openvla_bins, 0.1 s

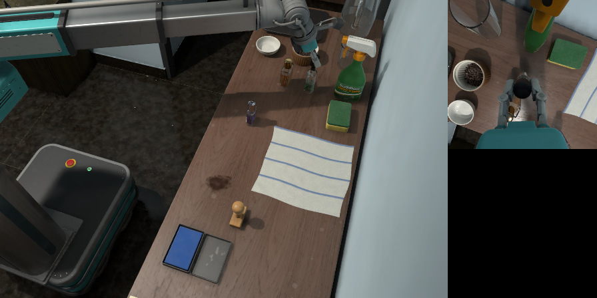R 274 -268 1172, 46 48 75, 9 82 -57, 26. Camera 953, -3 -57 -82

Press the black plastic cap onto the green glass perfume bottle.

128 133 135 128 128 128 0
